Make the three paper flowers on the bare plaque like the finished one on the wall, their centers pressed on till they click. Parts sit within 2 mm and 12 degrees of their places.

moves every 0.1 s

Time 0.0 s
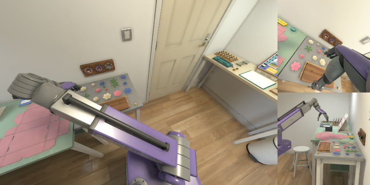C550 R407602326500600500485500599093t515490622i521603619m504605623r487605619l472601598e436563292

R501499500
hold
R502499501 B499501500
R503499502 B499502500
R504499503 B498503500
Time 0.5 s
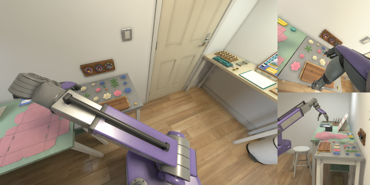C550 R407602326500600500485500599093t515490622i521603619m504605623r487605619l472601598e437563293

R505500504 B497504500
R507500505 B496506500
R507499505 B496507500
R508499506 B496507500
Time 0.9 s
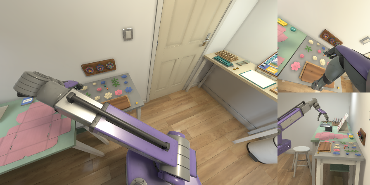C551 R410602328500600500485500599093t515490622i521603619m504605623r487605619l472601598e440563294

R509499507 B495508500
R510499508 B494509500
R510499508 B493510500
R512499509 B493511500
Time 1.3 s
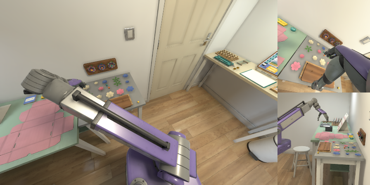C551 R411606331500600500485500599093t515490622i521603619m504605623r487605619l472601598e440567297

R512499509 B493511500
R513499511 B493512500
R514499511 B492513500
R513500511 B492513500
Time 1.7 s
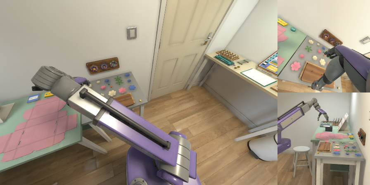C550 R412603339500600500485500599093t515490622i521603619m504605623r487605619l472601598e441565303

R514499511 B491513500
R514499512 B491514500
R514499512 B491514500
R514500513 B491514500
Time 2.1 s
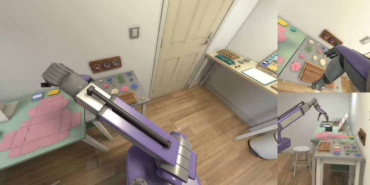C551 R420604341500600500485500599093t515490622i521603619m504605623r487605619l472601598e448565305

R516499512 B491514500
R516499512 B491514500
R515499512 B491515500
R514499512 B491515500
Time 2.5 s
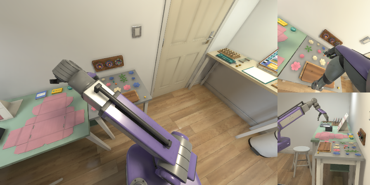C550 R427605345500600500485500599093t515490622i521603619m504605623r487605619l472601598e454567308

R514499512 B491514500
R515499512 B491513500
R515499511 B491513500
R514500511 B491513500
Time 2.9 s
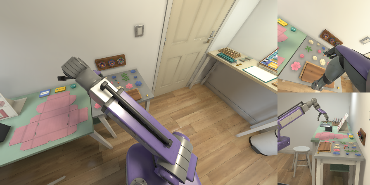C550 R433600346500600500484500599093t515490622i521603619m504605623r487605619l472601598e460563308

R512500510 B492513500
R512499510 B493512500
R512499510 B493511500
R512499510 B493510500
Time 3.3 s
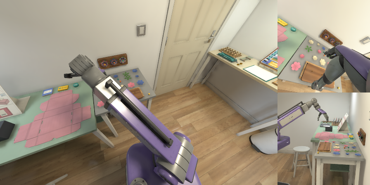C550 R439599355500600500485500599093t515490622i521603619m504605623r487605619l472601598e465561316

R511499508 B494510500
R509499507 B494509500
R508500507 B495508500
R508500506 B495507500
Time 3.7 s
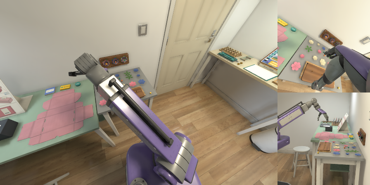C550 R441602357500600500485500599093t515490622i521603619m504605623r487605619l472601598e466564317

R508500506 B496506500
R506499504 B497505500
R505499503 B498504500
R504499503 B498503500
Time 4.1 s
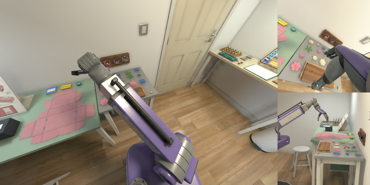C550 R442601358500600500483500599093t515490622i521603619m504605623r487605619l472601598e468564318

B499502500
R502499501
hold
hold
hold
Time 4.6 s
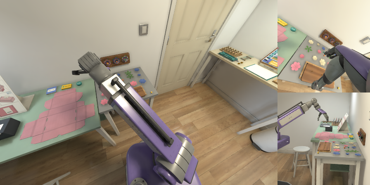C550 R443601358500600500483500599093t515490622i521603619m504605623r487605619l472601598e468564318

hold
R501496500
R501490500e499491500
R501483500e499484500
R501476500e499477500
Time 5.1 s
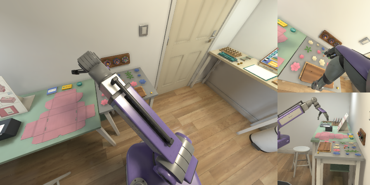C550 R443600358500600500483500599093t515490622i521603619m504605623r487605619l472601598e468562318

R501471500e499473501
R501471500e499472500
R502473500e500474500
R502474500e500475500
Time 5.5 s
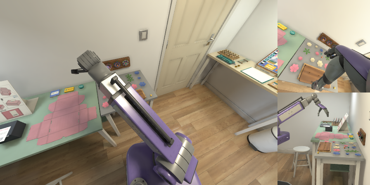C551 R445599360500600500485500599093t515490622i521603619m504605623r487605619l472601598e469561319

R501474500e499475500
R501475499e499476500
R501475499e500476500
R501475500e500475499
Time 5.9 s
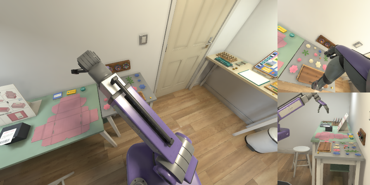C551 R446602360500600500486500599093t515490622i521603619m504605623r487605619l472601598e470564319

R501476500e499477500
R501481500e500481500
R502488500e500488500
hold
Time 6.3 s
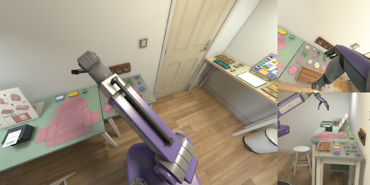C550 R438601359500600500486500599093t515490622i521603619m504605623r487605619l472601598e462564319

hold
hold
hold
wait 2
Ri499500500m500496501r500499500
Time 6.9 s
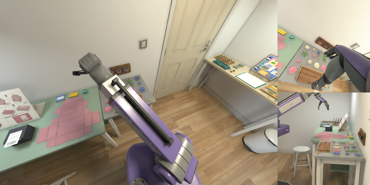C551 R447604354500600500485500599093t515490622i521603619m504605623r487605619l472601598e472566313

Ri497500500m500479500r500485503l500495503
Ri496500500m501449487r500456498l502473507
Ri496500500m502443471r503435474l506447497
Rm502459470r504446459l509442475
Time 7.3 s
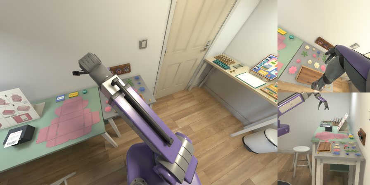C551 R447604354500600500485500599080t515490622i518603619m505567618r487574621l473584605e472566313

Ri498500500r503473467l507462469
Rm501494492r501495484l505484475
R501499500m500496493r500498496l502495489
Rt500501500i500499500r501498494l502498495
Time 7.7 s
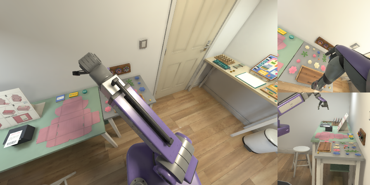C551 R447604354500600500485500599065t515490622i515603619m506538592r491533583l481534574e472566313

R503503504t500505500i500496501
R506508510500501500500t500508500i500493502r500499496
R511516521500503500500t500510500i500491503
R516524531500504500500t500510499i500491502
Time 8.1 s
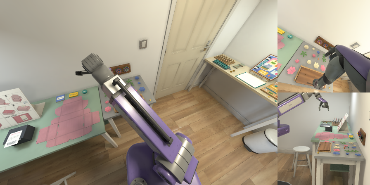C550 R448607358500600500487500599053t515498622i515596621m506536587r491531579l482532571e473568317

R520531539500504500500t500510494i500490495
R522534543500505500500t500511488i500489489
R523535545501505500500t500509487i501490484
R523535545501506500500t501509490i501490488
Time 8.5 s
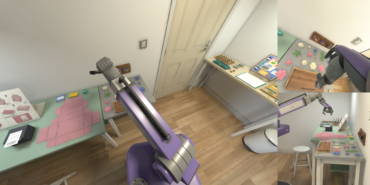C551 R456620374500600499493501600032t515512611i516582611m506536587r491531579l482532571e477579330

R523534544501506500500t501509493i501490494
R523535545501506500500t501510496i501490499
R523535545501505500500t500504499i500496499m500500499l501500500
R523535544501505500500t501515496i503485493m500499497r500499497l501500498
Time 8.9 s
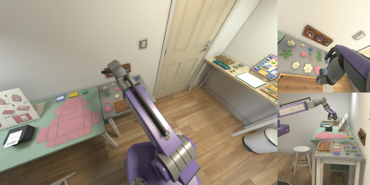C551 R464634392500600499500501600016t517522605i517571606m506536587r491531579l482532571e482590344

R524536545501505500500t500501499i500498500m500501500r500500499l501500500
R523535544501506500500t501501499m500501501l500500501
R523535544501506500500
R522535544501505500500
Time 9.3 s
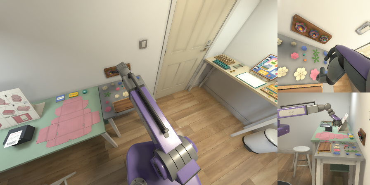C551 R472647407500600499507501600011t517526604i518568605m506536586r491531578l482532570e487601359

R522537544501505500500
R522538543501505500500
R521540541501506500500
R519542538501506500500
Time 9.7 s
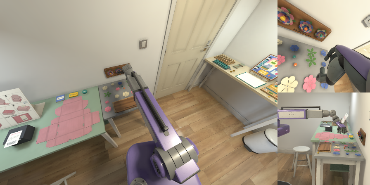C551 R481664426500600500515500599011t518526603i517569605m506537587r491531578l481532570e491614375

R517546533501505500500
R516550530500505500500
R512550523500505500500
R509549516501505500500
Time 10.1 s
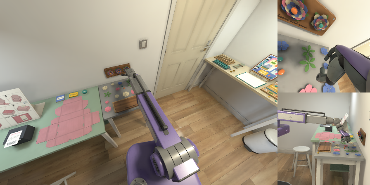C551 R487683438500600499522501598011t518526603i517569605m506537587r491531578l481532571e494630387

R505537508
R503525503501502500500
R501512500
hold
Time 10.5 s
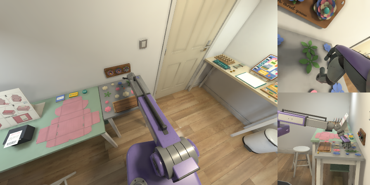C551 R488695440500600500525500597011t518526603i517569605m506537587r491531578l481532571e494641389

hold
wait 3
R502498499
hold
R502498499
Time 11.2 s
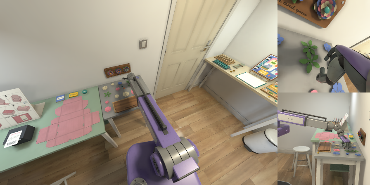C551 R488695440500600500525500597011t518526603i517569605m506537587r491531578l481532571e494641389

R501498499
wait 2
R499504502
R498509504
R497512506
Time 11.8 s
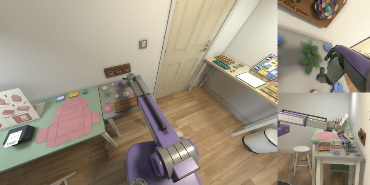C551 R488696441500600500525500597011t518526603i517569605m506537587r491531578l481532571e493642390

R497512506
R498510504
R500509501500500500500
R501509499
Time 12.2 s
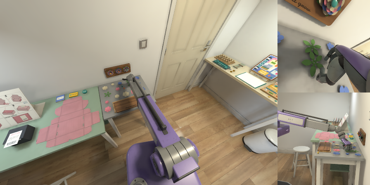C551 R487701443500600500525500597011t518526603i517569605m506537587r491531578l481532571e492646392

R501511499
R501510499
R501507500
R501503499
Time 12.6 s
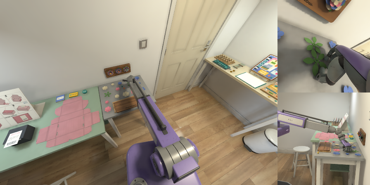C551 R487705443500600500525500597011t518526603i517568605m506537587r491531578l481532571e492649392

R501503499
R501503499
Ri500501501
hold
Ri500502502
Ri499502502
R500501499t500503501i500499502
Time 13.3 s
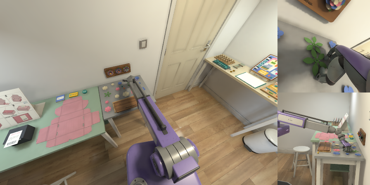C551 R487705443500600501525499597011t518526603i518568604m506537587r491531578l481532571e492650392

R500499499t500505500i500497501
R500498498
Rt500503500i500496500
Rt500502500i501496500
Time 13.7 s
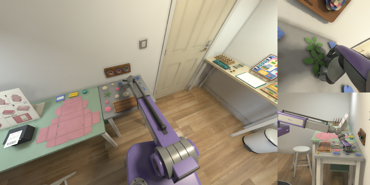C551 R487705443500600500525500597004t518531604i518565605m506536587r491531578l481532571e492649391

Rt500502500i501496499
R501499500t500502500i501495499
Rt500502500i500495499
Rt500503500
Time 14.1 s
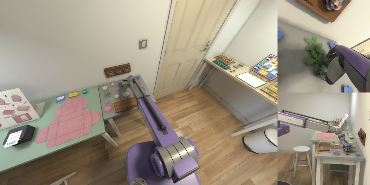C551 R487705443500600500525500597000t518534604i519559604m506536587r491531578l481532571e492649392

Rt500503500i500496499
Rt500499500i500499500m500500499r500500499l501501500
Rm500499498r500500498l501500499
Rt500499499
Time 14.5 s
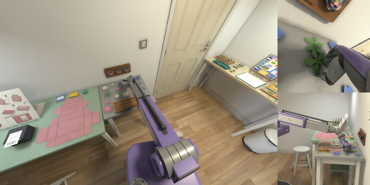C551 R487705443500600500525500597000t517533604i519558604m506536585r491531577l482532570e492649392

Rr500499498l501500499
R501495499
R501490499m500500499
R500480497500499500500i500501500
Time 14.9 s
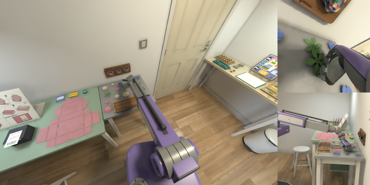C551 R487703443500600500525500597000t517533604i519558604m506536584r491531577l482532569e492648391

R498469492499497499500r500500499
R494464482498494499500
R489467469498490499500
R484477457498488498500
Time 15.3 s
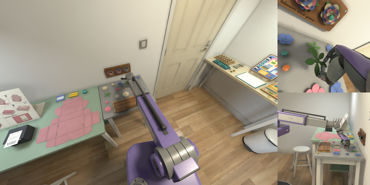C551 R483690434502600498515502599000t517533604i519559604m506536584r491531576l482532569e492637386

R481486450498488498500
R480494447497488498500
R480498446497488498500
R480499446497488498500
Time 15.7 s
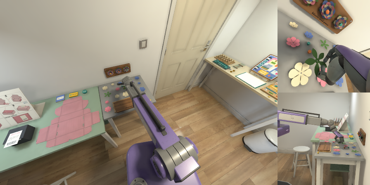C551 R475688414506600496499504600000t517533604i519559604m506536584r491531576l482532569e488634368

R480499446497488498500
R479500445497487498500
R479500446497487497500
R480500448498488497500
